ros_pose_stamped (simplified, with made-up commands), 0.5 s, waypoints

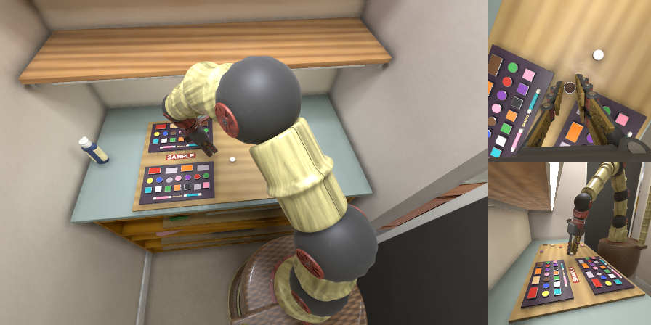R 589 163 77, 12 -25 -96, -95 -30 -5, 24. Camera 45 174 780, 52 -15 -84, -28 -96 0
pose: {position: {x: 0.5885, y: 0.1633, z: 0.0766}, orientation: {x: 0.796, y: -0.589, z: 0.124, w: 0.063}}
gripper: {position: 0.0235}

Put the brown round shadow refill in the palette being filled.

pose: {position: {x: 0.5392, y: 0.2815, z: 0.0766}, orientation: {x: 0.703, y: -0.700, z: 0.094, w: 0.083}}
gripper: {position: 0.0176}
